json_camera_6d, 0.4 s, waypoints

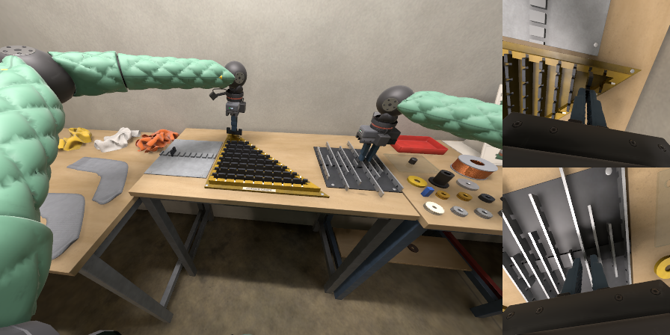R 434 -38 638, 1 78 63, 99 6 -9, 16. L -75 -177 744, -8 77 64, 14 -63 77, 5. Base. Head 6 39. Camera 415, 0 -78 -63
{"right": {"position": [0.434, -0.038, 0.638], "rotation": [0.113, -0.628, 0.770, 0.994, 0.064, -0.094], "gripper": 0.016}, "left": {"position": [-0.075, -0.177, 0.744], "rotation": [-0.988, -0.145, 0.057, 0.136, -0.625, 0.768], "gripper": 0.005}, "base": [0.000, 0.000, 0.000], "head": [0.108, 0.673]}

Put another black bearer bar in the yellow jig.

{"right": {"position": [0.434, -0.038, 0.638], "rotation": [0.113, -0.628, 0.770, 0.994, 0.064, -0.094], "gripper": 0.016}, "left": {"position": [-0.074, -0.163, 0.758], "rotation": [-0.991, -0.129, 0.035, 0.109, -0.627, 0.771], "gripper": 0.000}, "base": [0.000, 0.000, 0.000], "head": [0.107, 0.673]}
